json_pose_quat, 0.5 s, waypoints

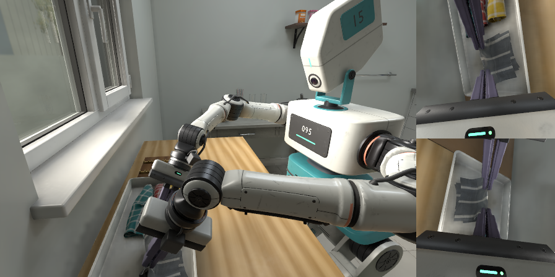R 666 140 80, 48 40 -78, 87 -13 47, 3. L 674 225 76, 41 -32 -85, -87 13 -47, 3. Base. Camera 633 606 485, -22 -91 -34, -97 24 -1
{"right": {"position": [0.666, 0.140, 0.080], "rotation": [0.024, 0.674, 0.661, 0.330], "gripper": 0.003}, "left": {"position": [0.674, 0.225, 0.076], "rotation": [0.061, -0.605, 0.749, -0.264], "gripper": 0.003}, "base": [0.000, 0.000, 0.000]}

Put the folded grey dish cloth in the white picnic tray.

{"right": {"position": [0.681, 0.138, 0.070], "rotation": [0.034, 0.669, 0.661, 0.337], "gripper": 0.000}, "left": {"position": [0.689, 0.223, 0.066], "rotation": [0.069, -0.602, 0.747, -0.273], "gripper": 0.001}}
